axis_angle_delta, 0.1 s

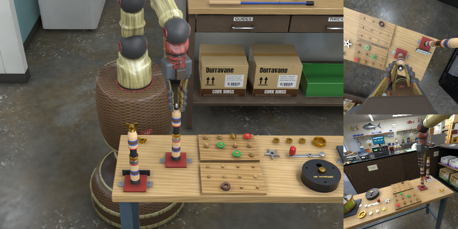R 600 -5 260, 1 0 -100, 0 -100 0, 23. Base. Camera 1798 -462 1153, -76 28 -59, 34 94 0

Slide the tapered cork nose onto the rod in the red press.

position: 0.0 0.0 -0.1; rotation: 0.04 1.00 0.06 0.1; gripper: 3.7
base: 0.0 0.0 0.0
